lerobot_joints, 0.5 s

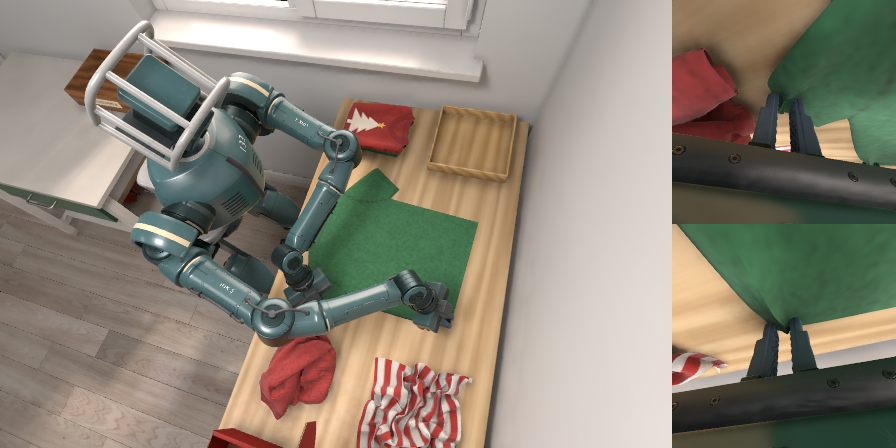R joints 87 17 -101 57 -109 58 -130, 696 -132 17, 50 -2 -86, 3 100 0, 14. L joints 88 -13 -102 91 -122 68 -105, 381 -212 17, 40 -31 -86, 60 80 0, 14. Torso joints 276. Base. Camera 633 -367 1045, -27 36 -89, 93 34 -14
{"right_j1.pos": 87.1, "right_j2.pos": 16.9, "right_j3.pos": -100.6, "right_j4.pos": 56.6, "right_j5.pos": -109.3, "right_j6.pos": 57.5, "right_j7.pos": -129.6, "right_grip.pos": 13, "left_j1.pos": 88.0, "left_j2.pos": -12.7, "left_j3.pos": -102.0, "left_j4.pos": 90.5, "left_j5.pos": -122.2, "left_j6.pos": 68.2, "left_j7.pos": -104.8, "left_grip.pos": 12, "t1.pos": 276.3, "forward.pos": 0.0, "left.pos": 0.0, "turn_left.pos": 0.0}

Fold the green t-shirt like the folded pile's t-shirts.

{"right_j1.pos": 86.6, "right_j2.pos": 15.7, "right_j3.pos": -100.5, "right_j4.pos": 55.3, "right_j5.pos": -108.9, "right_j6.pos": 57.6, "right_j7.pos": -129.7, "right_grip.pos": 6, "left_j1.pos": 88.0, "left_j2.pos": -11.7, "left_j3.pos": -102.2, "left_j4.pos": 90.6, "left_j5.pos": -121.5, "left_j6.pos": 68.0, "left_j7.pos": -105.8, "left_grip.pos": 6, "t1.pos": 275.9, "forward.pos": 0.0, "left.pos": 0.1, "turn_left.pos": 0.0}
